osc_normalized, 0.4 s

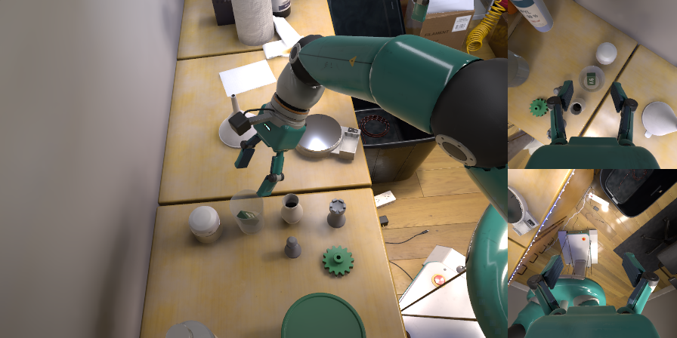R 524 -197 224, 0 0 -100, 0 -100 0, 96. L 562 318 159, 14 57 -81, 97 -24 0, 64. Camera 244 546 735, 47 -34 -82, -72 -68 -13

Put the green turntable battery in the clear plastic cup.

[0.000, 0.000, 0.000, 0.000, 0.000, 0.000, -1.00, -0.040, -0.169, 0.164, 0.000, 0.000, 0.000, -0.67]
